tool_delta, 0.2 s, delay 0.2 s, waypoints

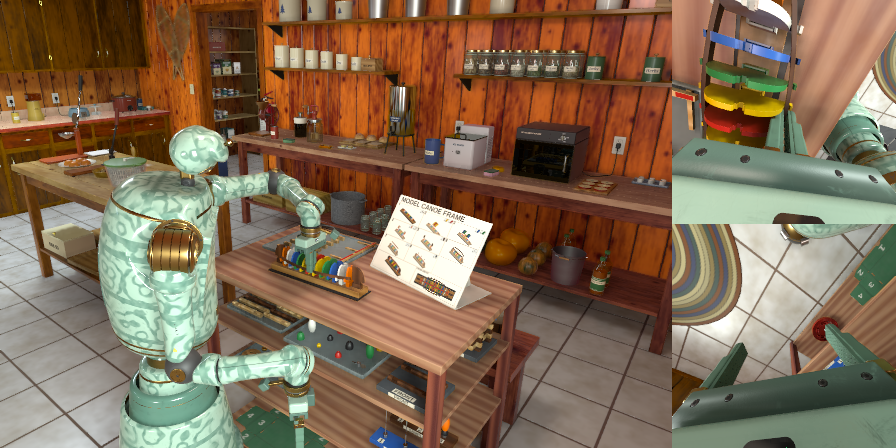R -97 951 1052, 0 100 0, -15 0 99, 110. L -80 693 1499, -1 100 0, -56 -1 -83, 4. Base. Camera 1569, 0 34 94, 100 0 0

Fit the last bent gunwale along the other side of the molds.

R501500499500500500500 L500501499501500500507 B501500500
